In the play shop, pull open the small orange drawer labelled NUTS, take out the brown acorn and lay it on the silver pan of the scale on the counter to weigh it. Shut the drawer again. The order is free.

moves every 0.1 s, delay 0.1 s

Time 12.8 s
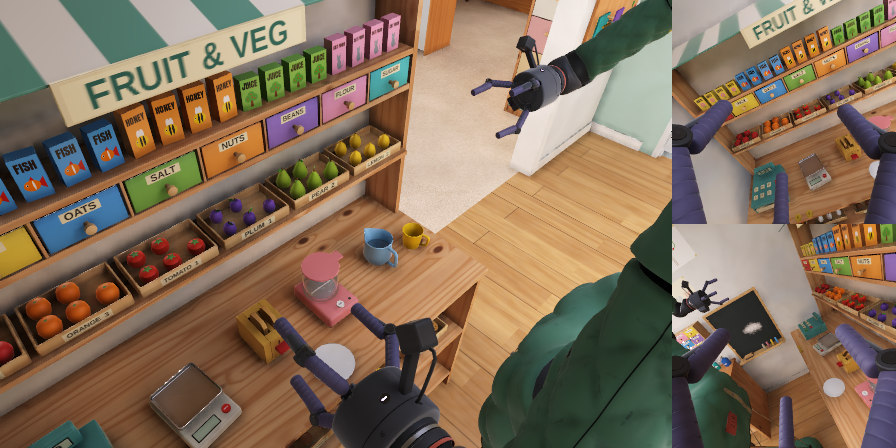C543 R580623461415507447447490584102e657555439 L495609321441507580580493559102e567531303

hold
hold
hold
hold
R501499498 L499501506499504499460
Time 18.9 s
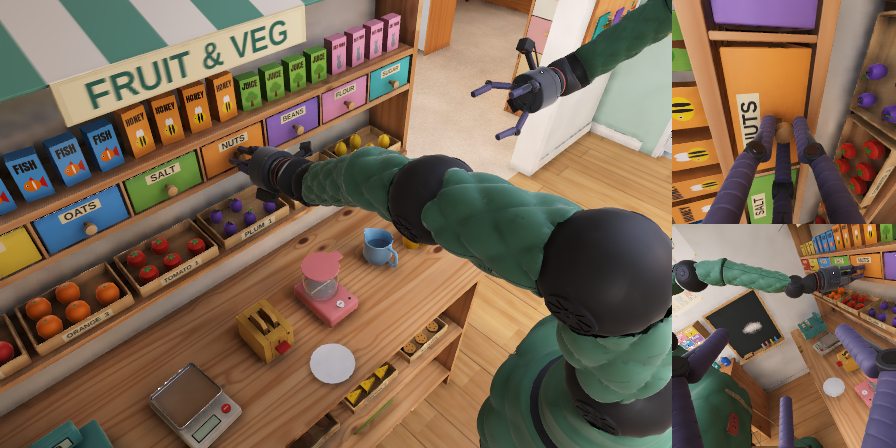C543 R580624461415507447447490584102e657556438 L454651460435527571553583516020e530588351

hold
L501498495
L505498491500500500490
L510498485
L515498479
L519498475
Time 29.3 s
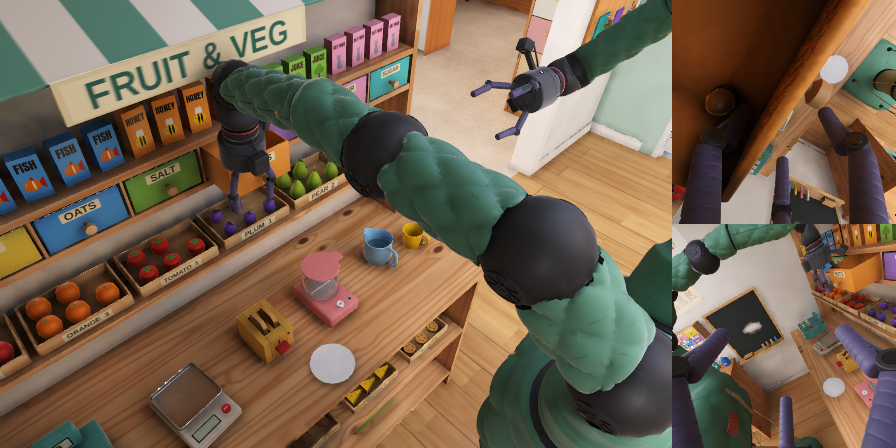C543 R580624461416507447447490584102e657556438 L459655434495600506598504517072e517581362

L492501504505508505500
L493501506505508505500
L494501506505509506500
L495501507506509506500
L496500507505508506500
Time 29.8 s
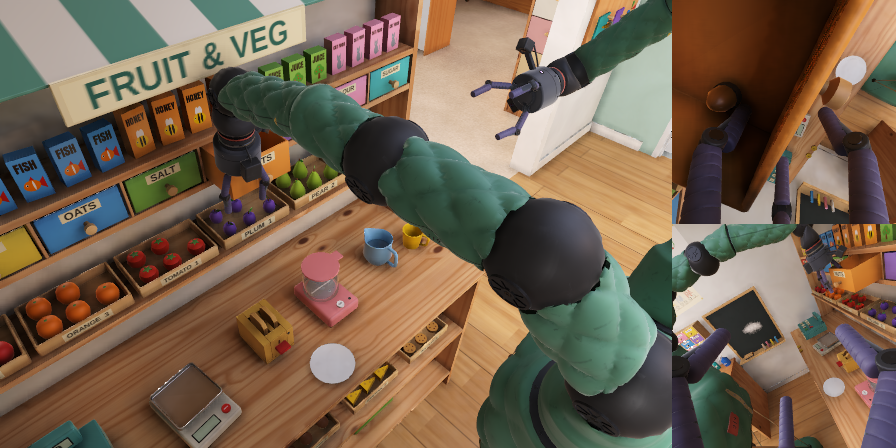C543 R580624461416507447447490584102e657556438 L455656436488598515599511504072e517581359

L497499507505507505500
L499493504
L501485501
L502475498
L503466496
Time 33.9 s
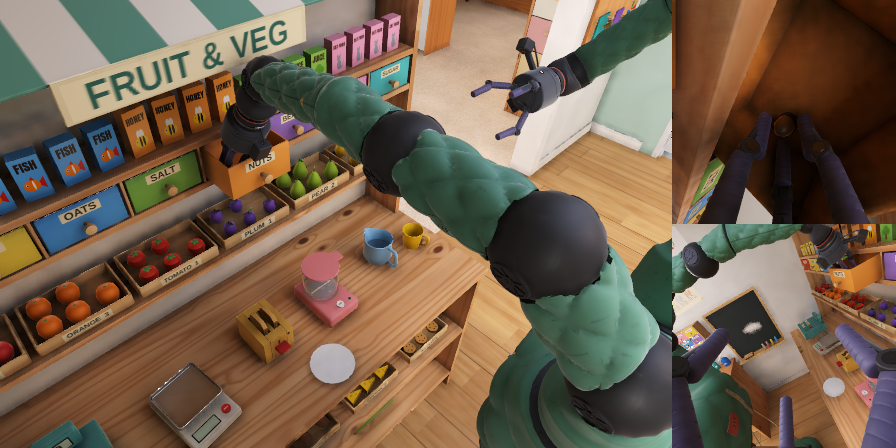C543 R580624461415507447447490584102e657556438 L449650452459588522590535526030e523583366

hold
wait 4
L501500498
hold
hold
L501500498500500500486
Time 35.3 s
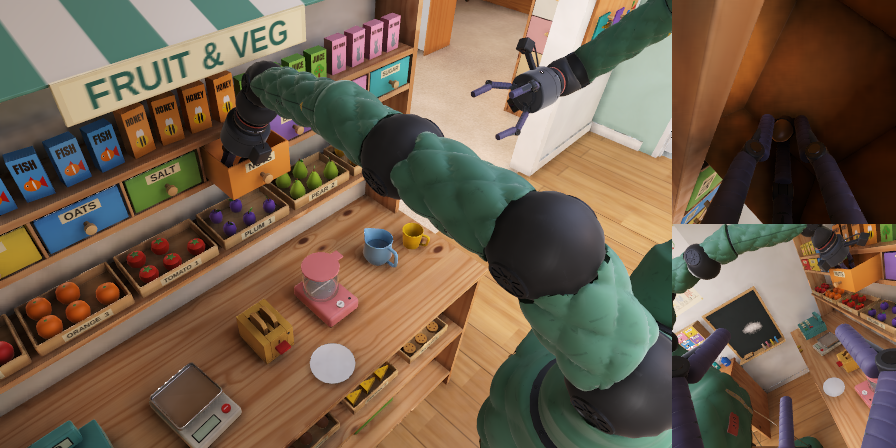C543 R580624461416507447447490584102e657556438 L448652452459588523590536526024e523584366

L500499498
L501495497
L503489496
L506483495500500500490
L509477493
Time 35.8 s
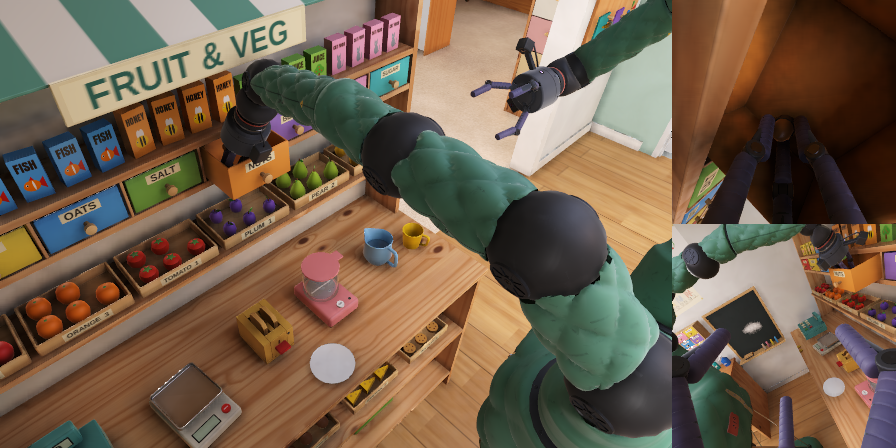C543 R580624462416507447447490584102e657556438 L449650452459588523590536526023e523583366

L513472492
L514468491
L515467490
L514468490
L514471490
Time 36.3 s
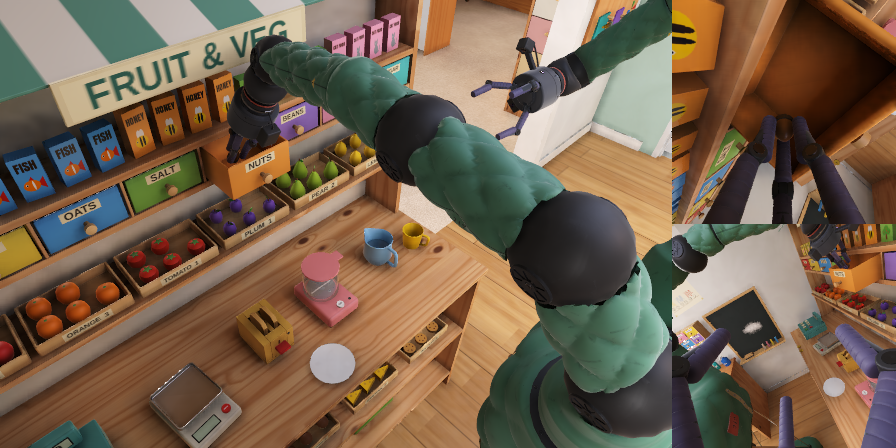C543 R580624461416507447446490584102e657556438 L454639449458588523590536526020e526576362

L511475492
L507483494
hold
L501496498
hold
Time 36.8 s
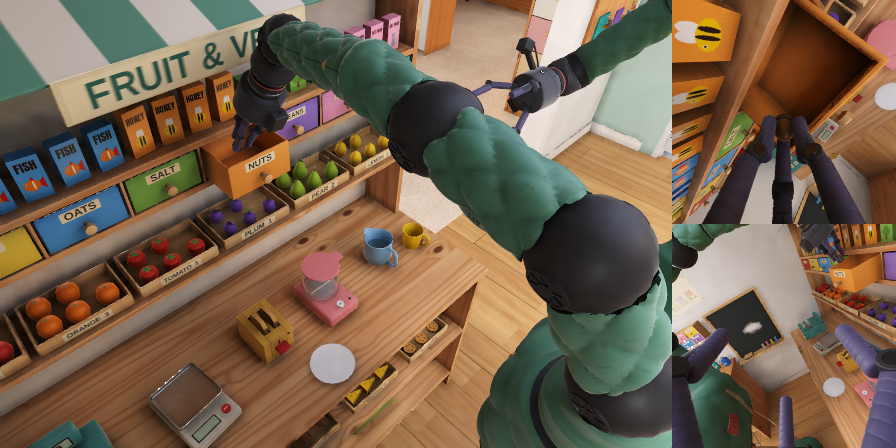C543 R580624461416507447447490584102e657556438 L458631447459588522590536526020e529570358

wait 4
L500498498
hold
hold
L499496487
L498493476
L495491461
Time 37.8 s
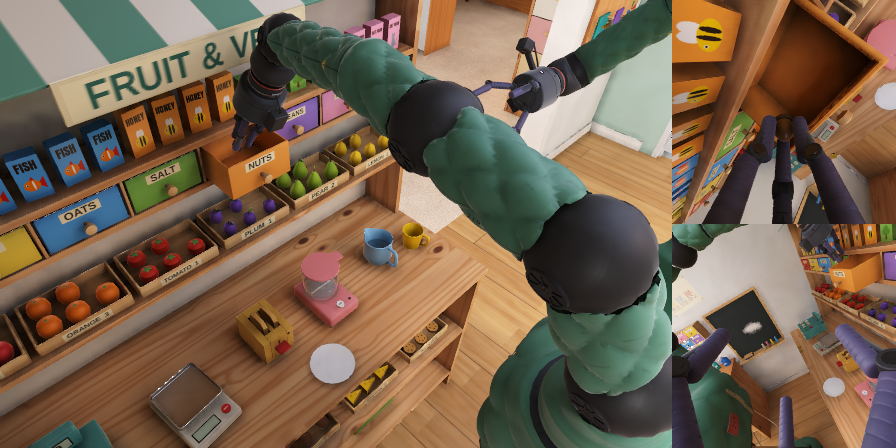C543 R580624462416507447447490584102e657556438 L458631446459588522590536526020e529569358

L491492452e502489467
L483500446
L476508444
L470517445499500499500
L467523447
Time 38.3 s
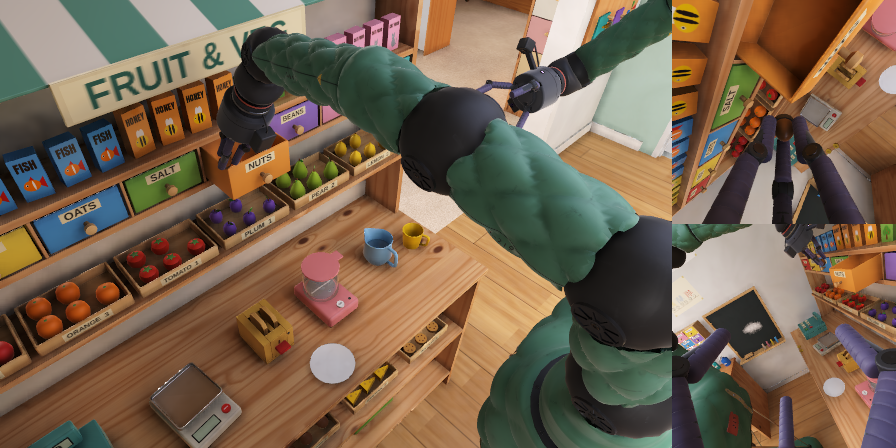C543 R580623461416507447446490584102e657556438 L453630427458588523590536526020e530564343

L468531452
L471539457
L475548466
L479554473499500499500
L482559479
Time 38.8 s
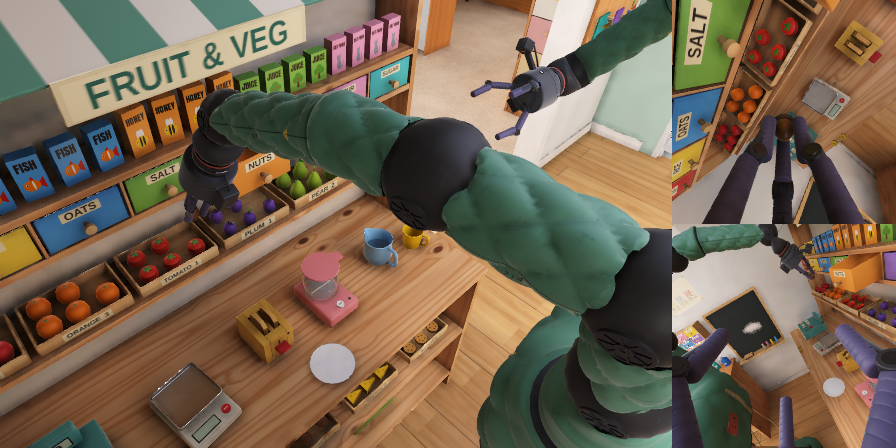C543 R580623461416507447447490584102e657556438 L440644408459589522590535526020e524567334

L483561482
L484561483
L485561483500499500500
L485560483
L485561484500500500500
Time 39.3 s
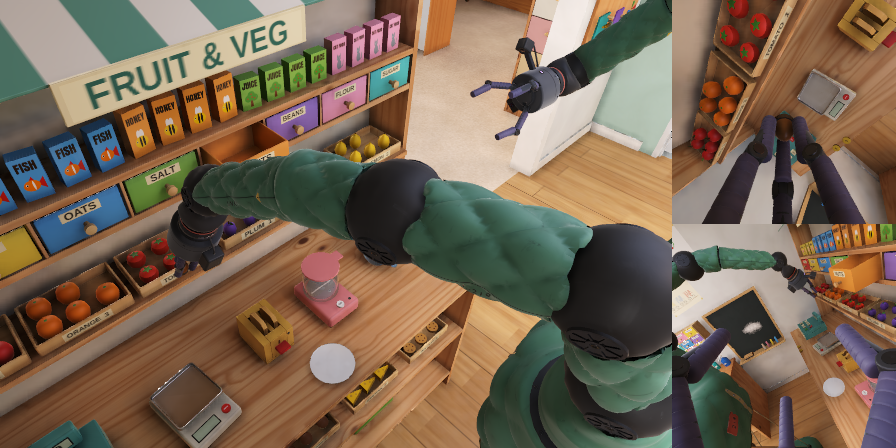C543 R580624461415507447447490584102e657556438 L432671400461589521591534525020e517579335

L485561484500500500500
L485561484500500500500
L485561484
L485561485500500500500
L486561486
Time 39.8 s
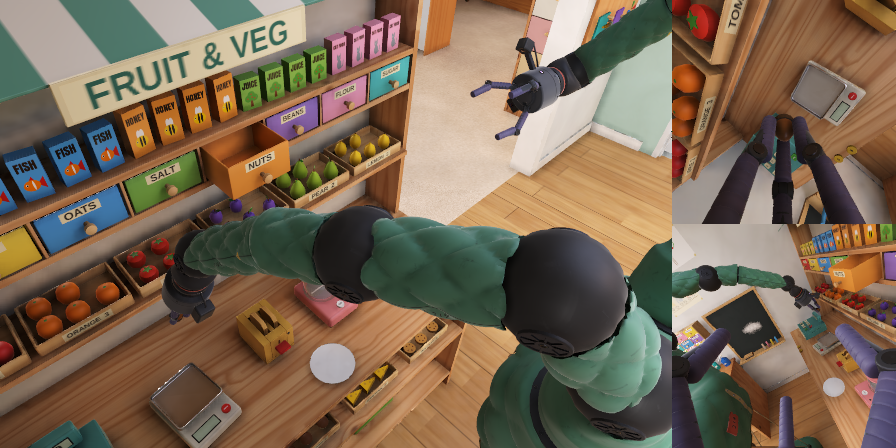C543 R580624461415507447447490584102e657556438 L425698393462590521591533525020e508596337

L487562488500500500500
L488563490
L490563493
L492561495500500500500
L494559497
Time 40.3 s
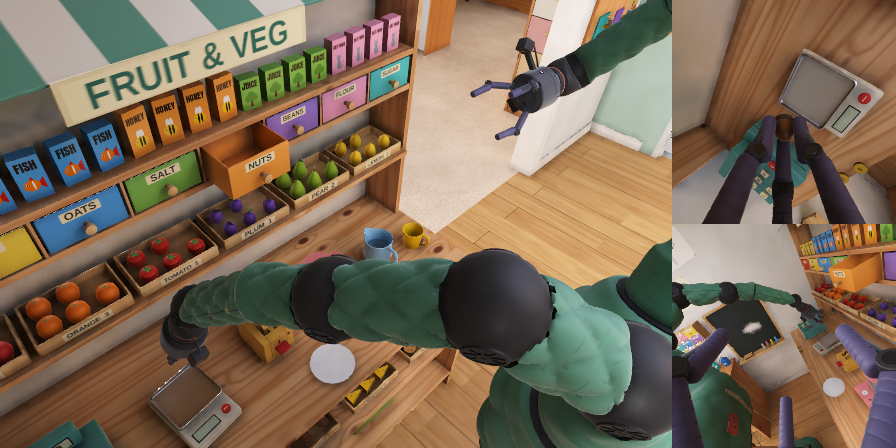C543 R580624461415507447447490584102e657556438 L419726389463590521591532525020e501617339

L495554498
L496549499
L497542499
L498536500
L499530501
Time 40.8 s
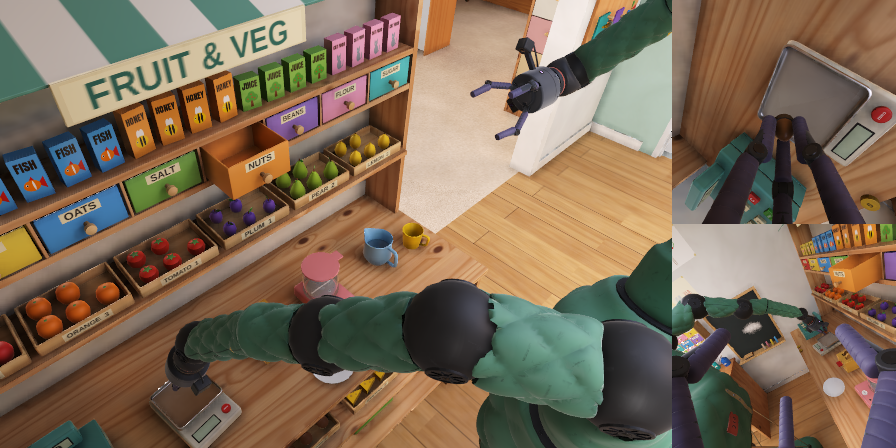C543 R580623461415507447447490584102e657556438 L417750387463591520592531525020e500639341

L500525501
L500519500
L500513500
L500506499
hold
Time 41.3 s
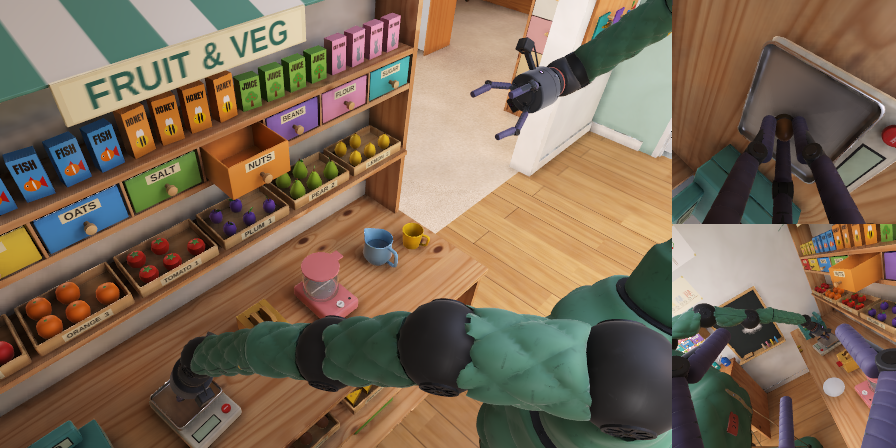C543 R580624461415507447447490584102e657556438 L416761388463591521591532525020e501652343

hold
hold
L502499500500500500518
hold
hold
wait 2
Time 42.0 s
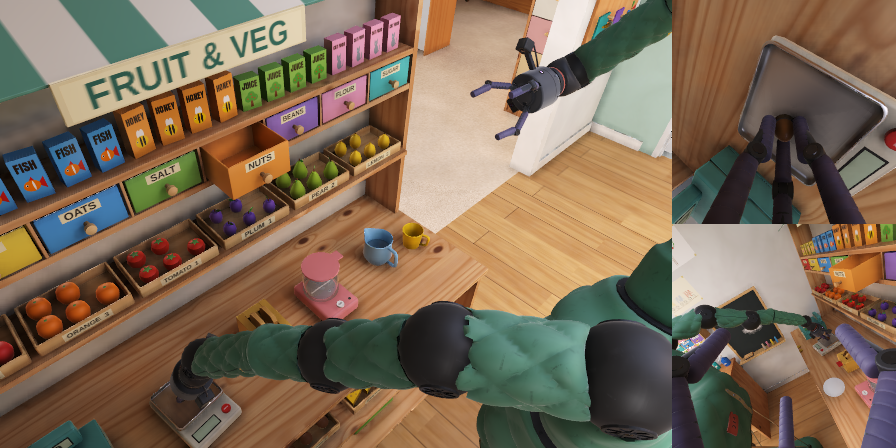C543 R580623461416507447447490584102e657556438 L416762388463590521591532525025e501653343

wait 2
L501498499
L502494498
L505487496
L509477495
L514467495
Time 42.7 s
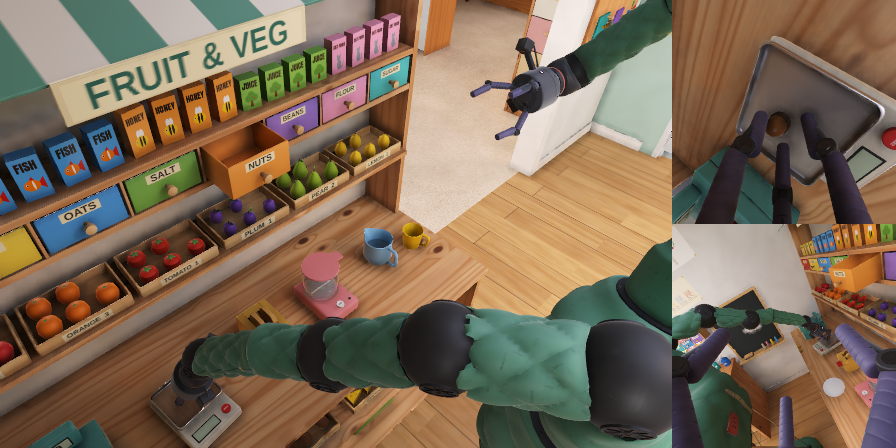C543 R580624461416507447447490584102e657556438 L417761388463590521591532525038e501652343

L520459498501501499500
L526453503503502498500
L530449509506503498500
L534447516508504499500
L536446520510504500500
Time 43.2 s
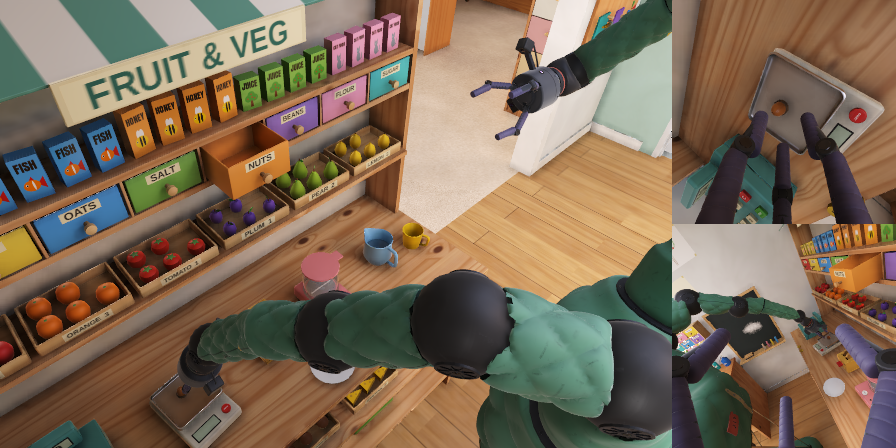C543 R580623461416507447446490584102e657556438 L425744388464590524592531524038e502630339

L537446522510503501500
L536446523511502502500
L535446523511502504500
L535446524512502505500
L535445524511501506500
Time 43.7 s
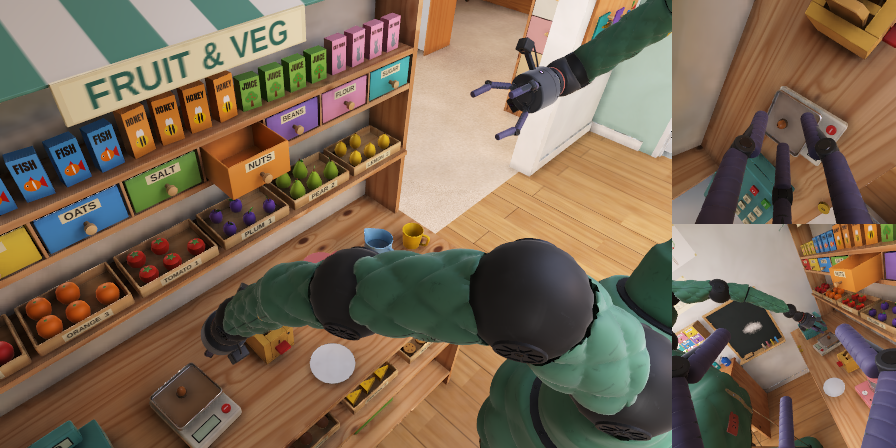C543 R580624461416507447446490584102e657556438 L439722397462584539592530525038e509606335

L534444525511501507500
L533444525511500508500e548480490
L533444526511501509500e545483491
L532444526511500509500e536478493
L531443526510500510500e524470496
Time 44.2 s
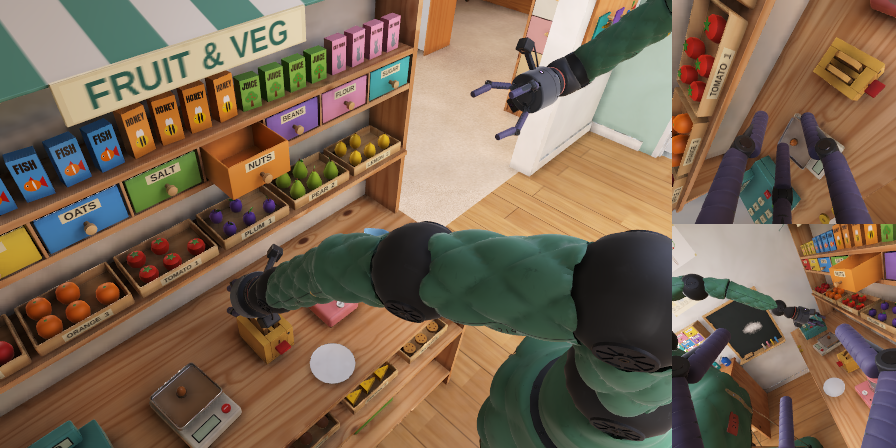C543 R580624461416507447446490584102e657556438 L454699408454572552589535529038e526594331

L530443526509500511500e513461499
L529443526509501511500e507460501
L529443525509501511500e506461502
L529443524509501511500e507465503
L529444524509501511500e511471502
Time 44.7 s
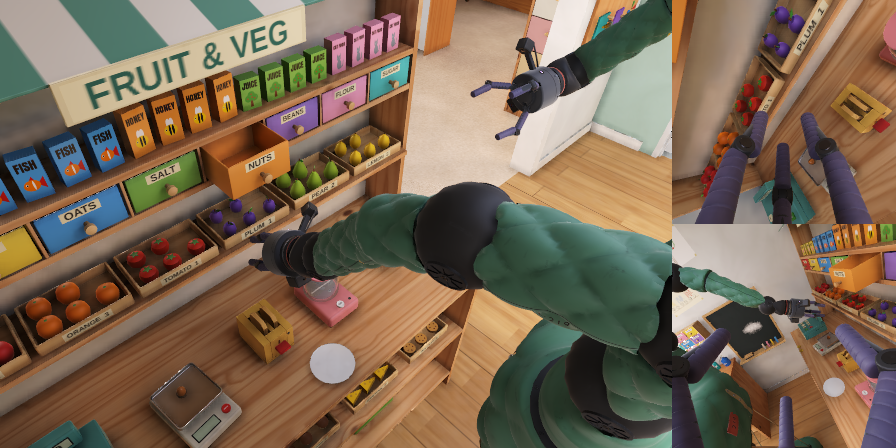C543 R580624461416507447446490584102e657556438 L466675419444557561583545534038e534579329

L525448524508502509500
L519455525506502507500
L511462526
L504472526
L499481522
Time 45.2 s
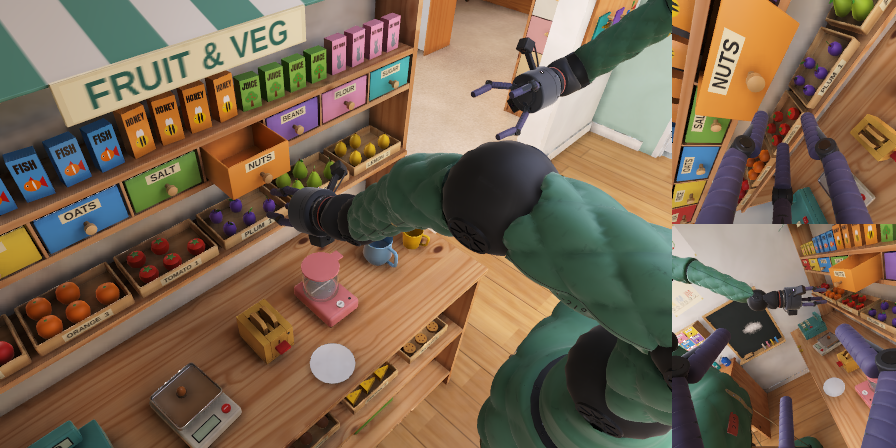C543 R580624461416507447446490584102e657556438 L476655430439543567577551537038e538569330

L498490513
hold
hold
hold
L493498506
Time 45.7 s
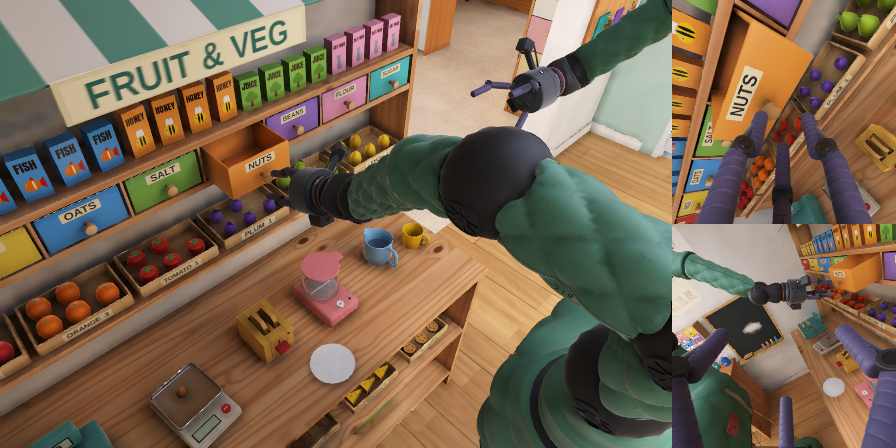C543 R580624461415507447447490584102e657556438 L476651436439543567577551537038e538568333

L486498514
L478498522501500500500
L474498527
L472497529
L472496529501500501500
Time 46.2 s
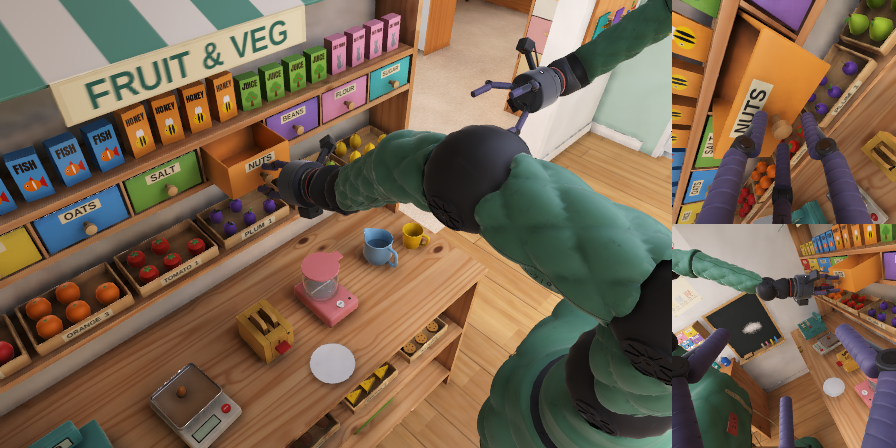C543 R580624462415507447447490584102e657556438 L469651443439543567577551538038e535571338

L473497527
L476497524
L480497520
L484497516
L488497511
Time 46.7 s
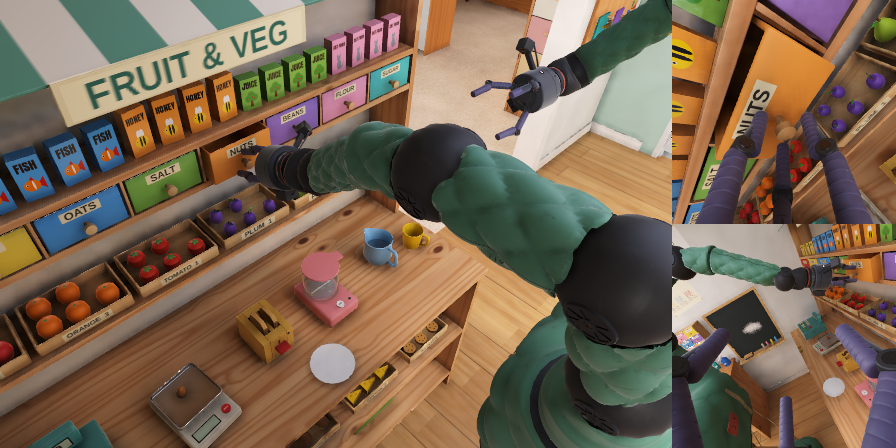C543 R580624461415507447447490584102e657556438 L458650455439542567577551538038e529576348

L491497508
L494498504
L497498502
L498498500
L499498500
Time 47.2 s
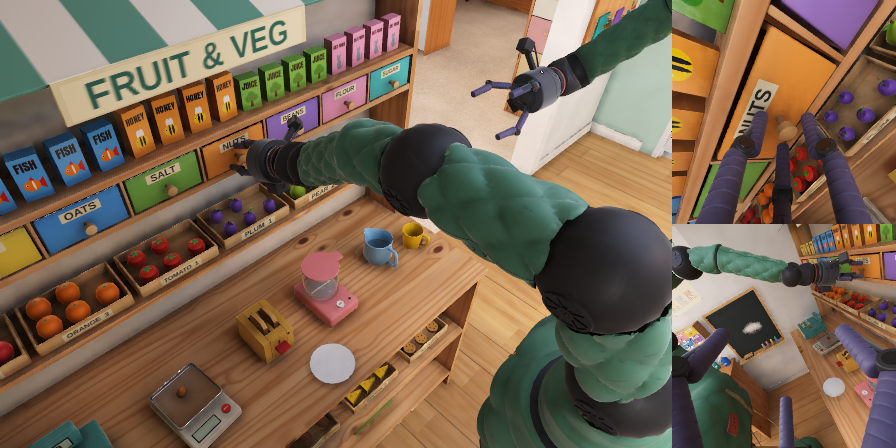C543 R580624461415507447447490584102e657556438 L454650459439542567577551538038e527578351

L499499500
L499499500
hold
L499499500
hold
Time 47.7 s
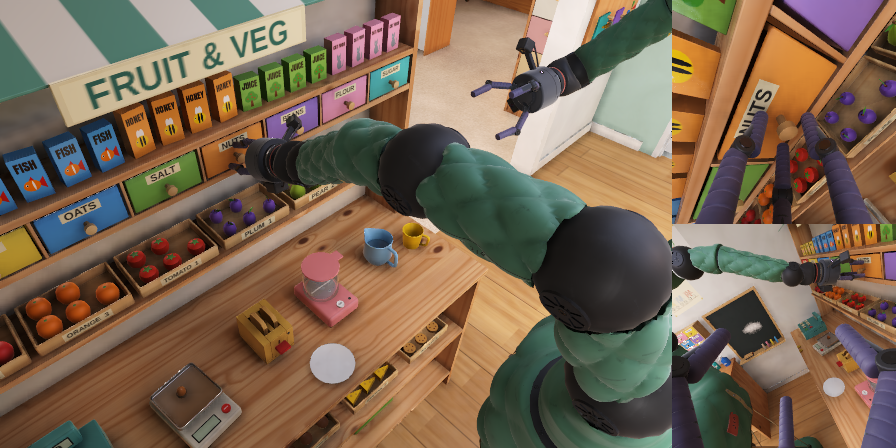C543 R580624461415507447447490584102e657556438 L454650459439542567577551538038e526579352

hold
hold
L506497492
L514496483
L524493471
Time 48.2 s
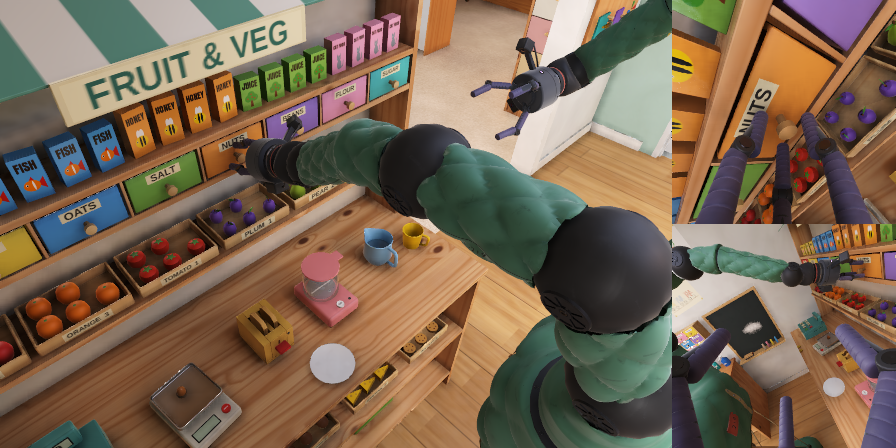C543 R580624462416507447447490584102e657556438 L454650458439542567577551538038e526579352

L530489464
L532487462
L531487464
L527488469
L522490474
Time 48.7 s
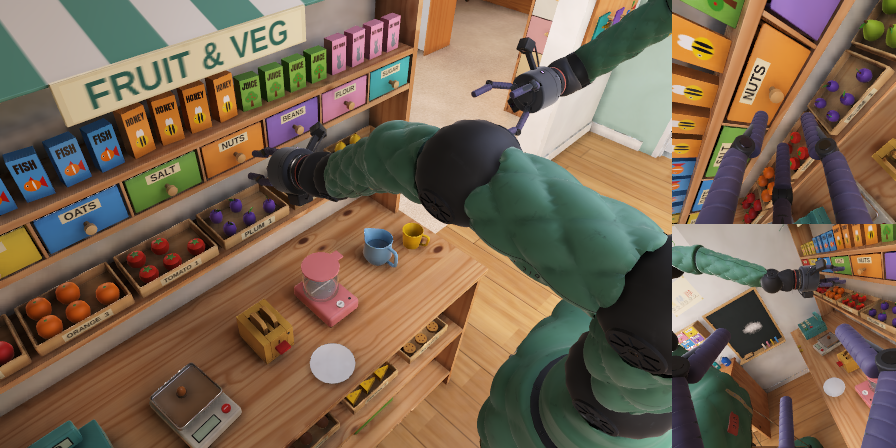C543 R580623461416507447446490584102e657556438 L467646445439541568577551538038e534570340

L514493483
hold
L502498496
hold
hold
